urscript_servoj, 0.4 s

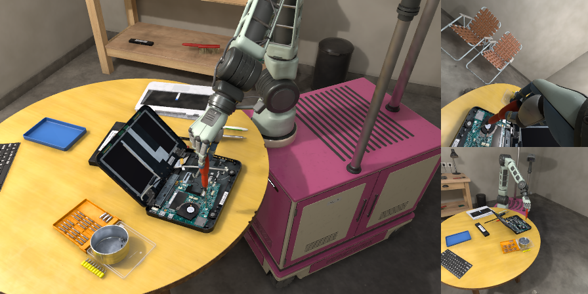R joints 13 -1 55 121 -37 18 43, 682 283 944, 15 4 -99, 86 48 16, 3, tips 13 32 104, 16 62 108, 5 34 54, -8 32 49, -18 32 45. Camera 917 862 1523, -32 -68 -66, -91 42 0
servoj([0.2183, -0.0097, 0.9564, 2.1060, -0.6385, 0.3150, 0.7565])
rq_move(246)
set_thumb([0.013, 0.032, 0.104])
set_index([0.016, 0.062, 0.108])
set_middle([0.005, 0.034, 0.054])
set_ring([-0.008, 0.032, 0.049])
set_little([-0.018, 0.032, 0.045])

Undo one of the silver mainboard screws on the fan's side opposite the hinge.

servoj([0.2387, 0.0222, 0.8309, 2.0830, 0.5737, 0.3641, -0.6374])
rq_move(255)
set_thumb([0.015, 0.045, 0.099])
set_index([0.016, 0.048, 0.105])
set_ring([-0.008, 0.032, 0.050])
set_little([-0.017, 0.032, 0.045])
